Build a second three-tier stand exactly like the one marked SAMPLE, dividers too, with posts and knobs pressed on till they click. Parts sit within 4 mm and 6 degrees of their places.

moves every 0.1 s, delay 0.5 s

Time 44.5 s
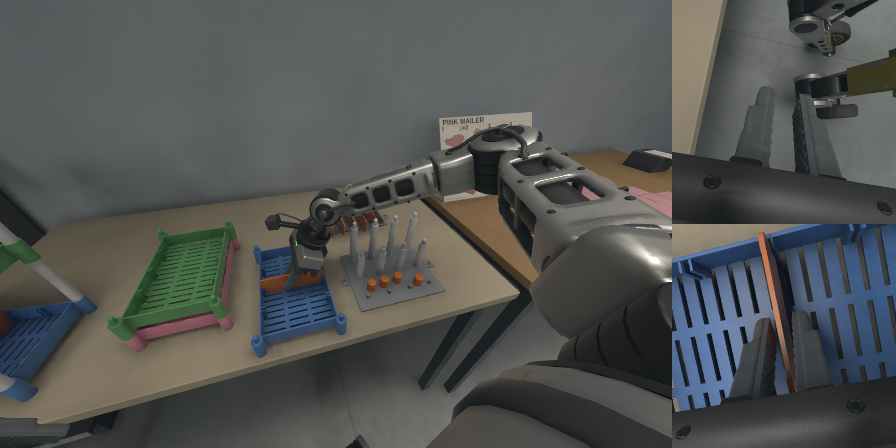C538 R472612330455588487472500596014e563536328 L430585256555582515527500404016e381539177 E470537

R518469503500507502500e524484492
R529472506499512502500
R538477508499516503520
R542479509500517504500
R542481510500517504500
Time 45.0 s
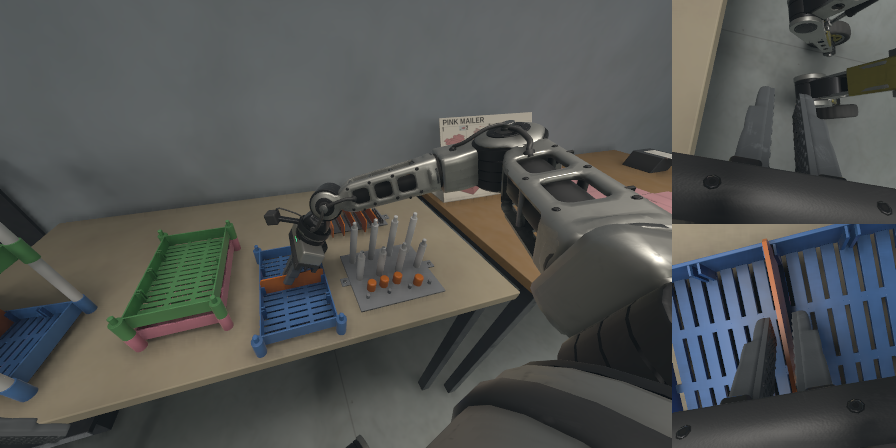C538 R472607330455588487472500596014e564534328 L430585256555582515527500404016e381539178 E470537

R543482513500517503500
R544481517500516503500
R544482520500516503500
R543484522500515503500
R543485524501515503500
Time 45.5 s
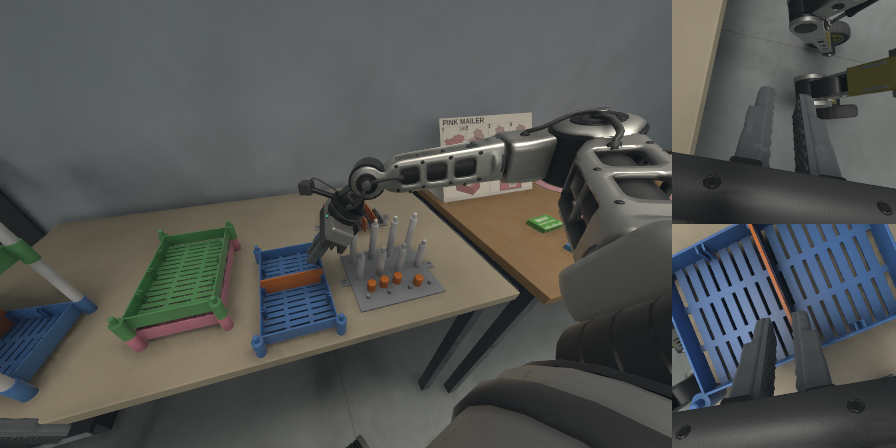C538 R489593334448586498496500600014e585530319 L430585256555582515527500404016e381539177 E470537

R544488525501515503500
R546492525501514502500
R547496523501513502500e514514473
R548501521501513502500e513516473
R547505519502513502500e509514477
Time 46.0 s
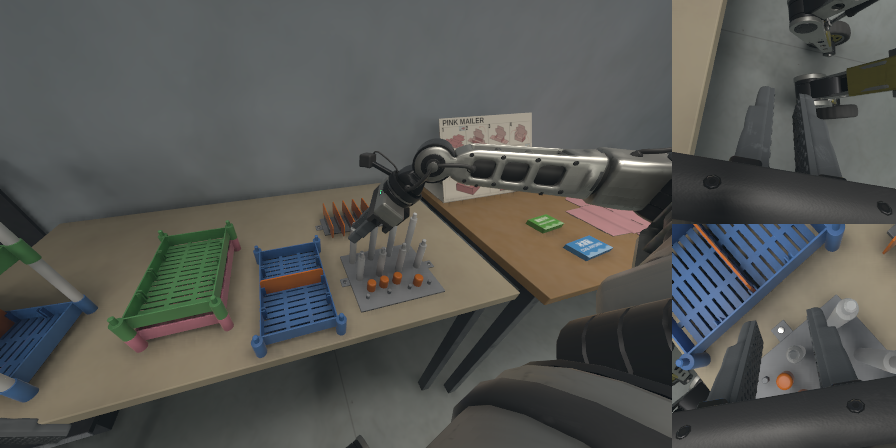C538 R512583344445582515526500596034e606536302 L430585256555582516527500404016e381539177 E470537

R542508517502511502500e507511480
R534510515501509501500e504508487
R522511512501507501500
R511511509
R504507505
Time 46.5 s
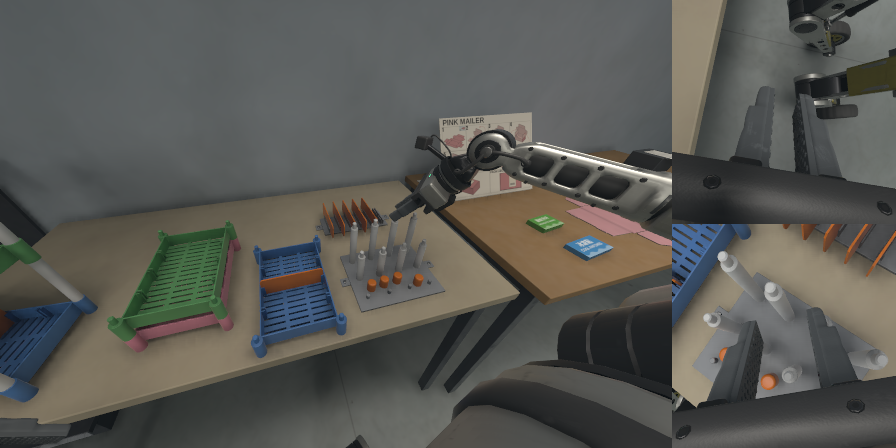C538 R538579357447579531551500586034e615543287 L430585256555582515527500404016e381539177 E470537

R501502501500501499500
hold
hold
R496510503
R492521506
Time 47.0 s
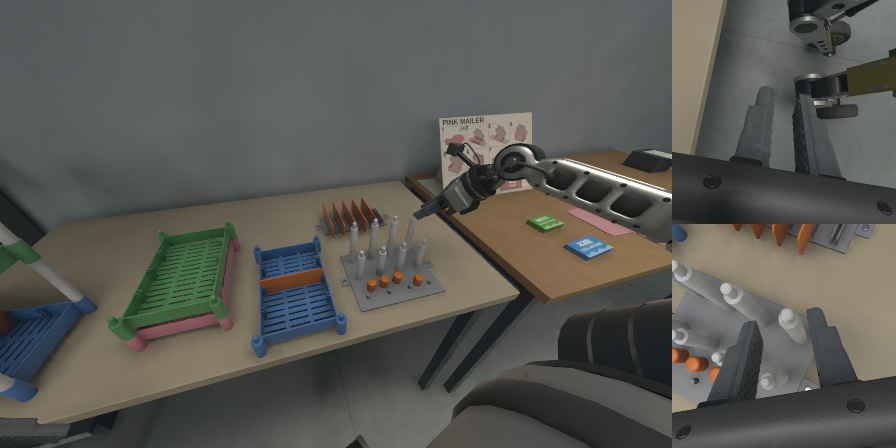C538 R553584364450576540563500578034e618546280 L429585256555582516527500404016e381539177 E470537

R490527508
R489528508
R491524507
R494518505
R497509503
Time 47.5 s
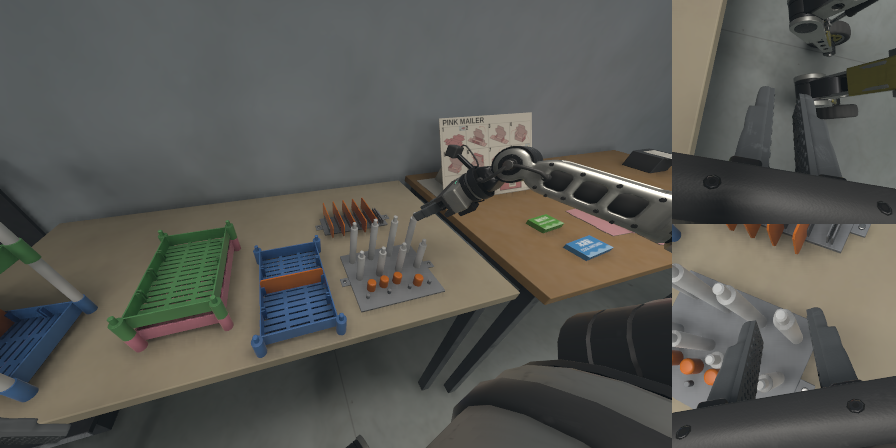C538 R553586365451577541564500577034e617546281 L430585256555582516527500404016e381539178 E470537

hold
R500500500
R500500500500500500466
hold
hold
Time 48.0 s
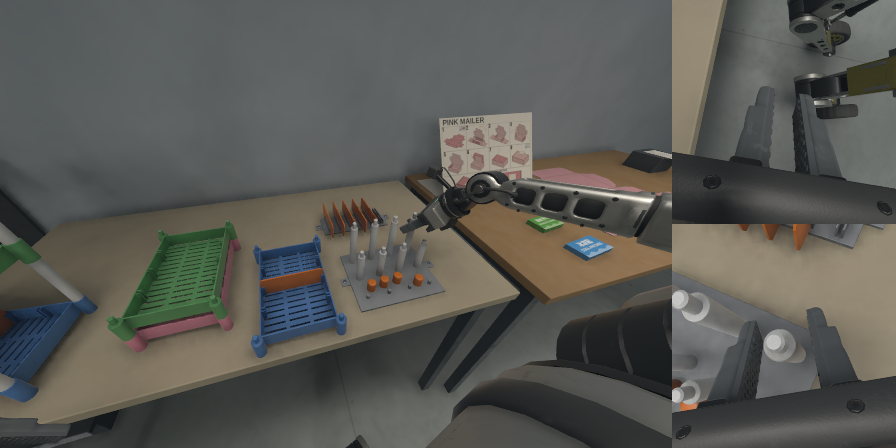C538 R548600369451577541564500577034e615542288 L430585256555582515527500404016e381539177 E470537

hold
R500499500
R500491500
R500480500
R499469500
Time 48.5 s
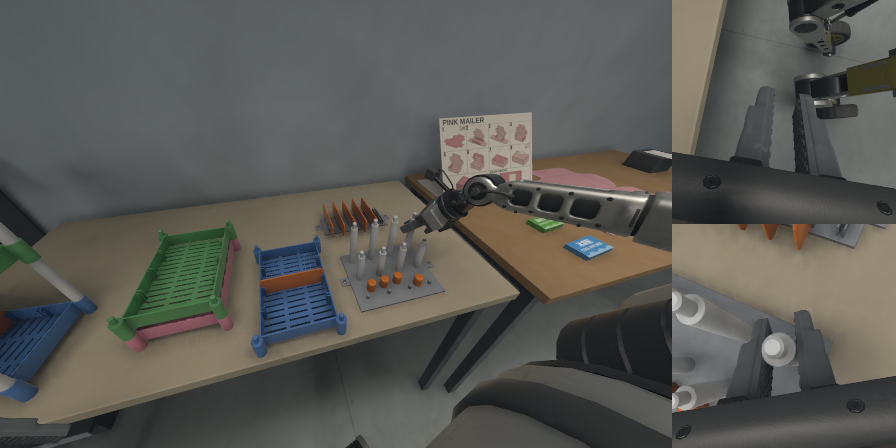C538 R548600369451577541564500577017e614542289 L430585256555582515527500404016e381539178 E470537

R496462502
R487465509
R475475515
R465495516
R458510512
R454511502
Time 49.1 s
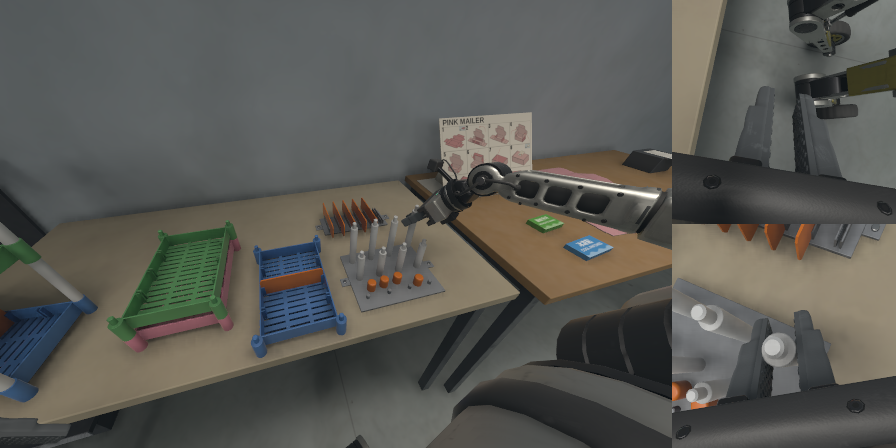C538 R547592369451577541564500577017e615542288 L430585256555582515527500404016e381539177 E470537

R453503493500499501500e481488521
R459497488500495501500e485489517
R466494487501492500500e487491513
R464494485500494500500
R457491484
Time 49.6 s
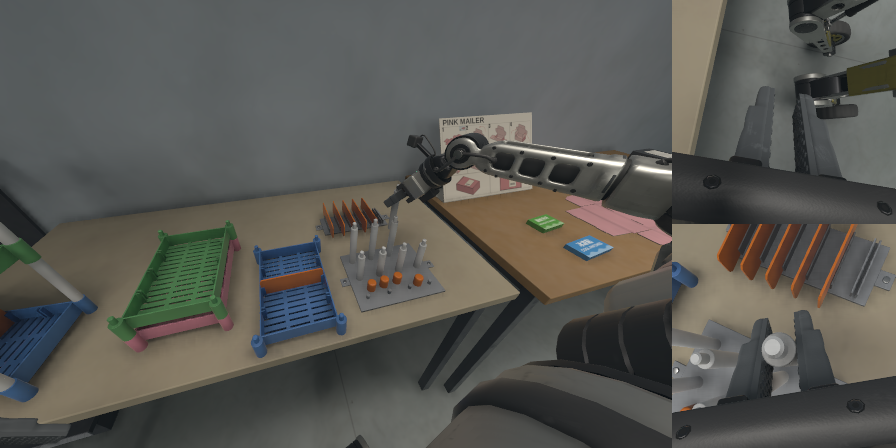C538 R533584375451577541563500577017e608537300 L430585256555582515527500404016e381539177 E470537

R457493487500499500500
R463496492
R473498498
R482500502
R491501502
